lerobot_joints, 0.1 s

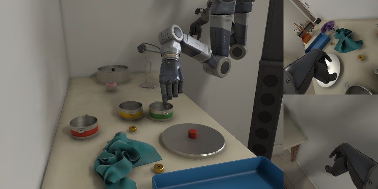R joints 42 5 -42 141 -13 -108 17, 354 -250 223, 4 -2 -100, 91 -42 4, 17, tips 15 25 124, 15 70 126, 6 43 74, -10 40 66, -21 39 59. L joints 36 4 29 111 -31 -88 45, 159 559 110, -1 3 -100, 44 -90 -3, 27, tips 15 -18 124, 15 -76 125, 7 -43 74, -10 -40 66, -22 -38 59. Torso joints 710. Base. Camera -169 1228 404, 50 -80 -34, -85 -53 -3
{"right_j1.pos": 42.2, "right_j2.pos": 4.9, "right_j3.pos": -42.1, "right_j4.pos": 141.1, "right_j5.pos": -13.4, "right_j6.pos": -108.1, "right_j7.pos": 17.3, "right_grip.pos": 17, "right_thumb_x.pos": 14.9, "right_thumb_y.pos": 24.5, "right_thumb_z.pos": 124.3, "right_index_x.pos": 14.9, "right_index_y.pos": 69.5, "right_index_z.pos": 125.7, "right_middle_x.pos": 5.8, "right_middle_y.pos": 42.9, "right_middle_z.pos": 74.1, "right_ring_x.pos": -9.5, "right_ring_y.pos": 40.1, "right_ring_z.pos": 65.8, "right_little_x.pos": -21.2, "right_little_y.pos": 38.6, "right_little_z.pos": 59.2, "left_j1.pos": 36.0, "left_j2.pos": 3.9, "left_j3.pos": 28.6, "left_j4.pos": 111.4, "left_j5.pos": -31.0, "left_j6.pos": -88.2, "left_j7.pos": 44.7, "left_grip.pos": 28, "left_thumb_x.pos": 14.9, "left_thumb_y.pos": -17.5, "left_thumb_z.pos": 124.0, "left_index_x.pos": 15.5, "left_index_y.pos": -75.9, "left_index_z.pos": 125.3, "left_middle_x.pos": 6.5, "left_middle_y.pos": -43.2, "left_middle_z.pos": 74.0, "left_ring_x.pos": -9.8, "left_ring_y.pos": -40.3, "left_ring_z.pos": 65.8, "left_little_x.pos": -21.6, "left_little_y.pos": -38.5, "left_little_z.pos": 59.0, "t1.pos": 709.5, "forward.pos": 0.0, "left.pos": 0.0, "turn_left.pos": 0.0}

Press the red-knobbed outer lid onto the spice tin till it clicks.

{"right_j1.pos": 42.2, "right_j2.pos": 4.9, "right_j3.pos": -42.1, "right_j4.pos": 141.1, "right_j5.pos": -13.4, "right_j6.pos": -108.1, "right_j7.pos": 17.4, "right_grip.pos": 17, "right_thumb_x.pos": 15.0, "right_thumb_y.pos": 24.6, "right_thumb_z.pos": 124.3, "right_index_x.pos": 14.7, "right_index_y.pos": 69.2, "right_index_z.pos": 125.6, "right_middle_x.pos": 5.7, "right_middle_y.pos": 43.0, "right_middle_z.pos": 74.3, "right_ring_x.pos": -9.6, "right_ring_y.pos": 40.1, "right_ring_z.pos": 65.3, "right_little_x.pos": -21.1, "right_little_y.pos": 38.8, "right_little_z.pos": 58.7, "left_j1.pos": 40.7, "left_j2.pos": 3.4, "left_j3.pos": 33.0, "left_j4.pos": 111.7, "left_j5.pos": -29.9, "left_j6.pos": -86.8, "left_j7.pos": 42.8, "left_grip.pos": 28, "left_thumb_x.pos": 15.6, "left_thumb_y.pos": -17.3, "left_thumb_z.pos": 123.9, "left_index_x.pos": 15.4, "left_index_y.pos": -76.4, "left_index_z.pos": 125.3, "left_middle_x.pos": 6.5, "left_middle_y.pos": -43.2, "left_middle_z.pos": 74.1, "left_ring_x.pos": -9.8, "left_ring_y.pos": -40.2, "left_ring_z.pos": 65.8, "left_little_x.pos": -21.3, "left_little_y.pos": -38.4, "left_little_z.pos": 58.9, "t1.pos": 709.5, "forward.pos": 0.0, "left.pos": 0.1, "turn_left.pos": 0.0}
